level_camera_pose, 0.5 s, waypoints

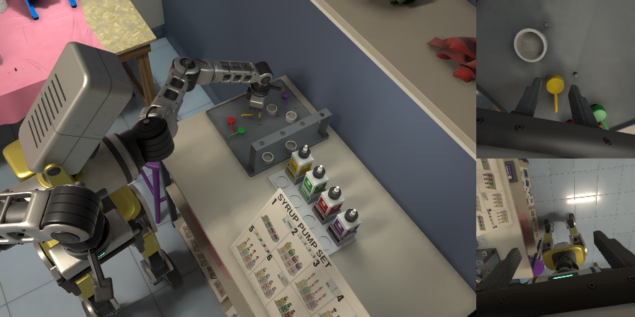R -191 716 233, 0 100 0, -79 0 -62, 110. L 122 1265 1010, 0 100 0, -24 0 -97, 42. Base. Camera 1302, 3 84 54, 100 -4 0
R452679308500600500421500438110 L531816502500600500476500403042 B500500500

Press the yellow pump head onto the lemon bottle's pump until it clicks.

L531820502500600500475500403042
